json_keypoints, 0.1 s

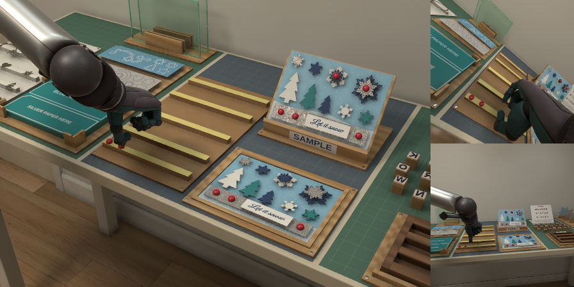R 384 -277 50, 5 -2 -100, 93 -36 6, 9, tips 17 30 106, 18 64 108, 7 44 74, -10 40 66, -22 39 60. Base. Camera -425 -611 644, 80 18 -58, 21 -98 -2
{"arm": {"points": [377.7, -274.0, 169.8, 370.3, -271.4, 49.2, 397.3, -281.7, 50.8], "thumb": [17.4, 29.9, 106.2], "index": [17.6, 64.3, 107.5], "middle": [6.7, 43.5, 74.1], "ring": [-9.9, 39.8, 66.1], "little": [-21.7, 39.0, 59.8]}, "base": [0.0, 0.0, 0.000]}

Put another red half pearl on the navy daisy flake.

{"arm": {"points": [388.9, -246.3, 164.0, 381.9, -243.4, 43.3, 409.2, -253.8, 45.0], "thumb": [17.4, 30.2, 106.3], "index": [17.4, 64.3, 107.4], "middle": [6.6, 43.6, 73.9], "ring": [-9.9, 39.9, 66.1], "little": [-21.2, 39.8, 59.2]}, "base": [-0.2, 0.1, 0.000]}
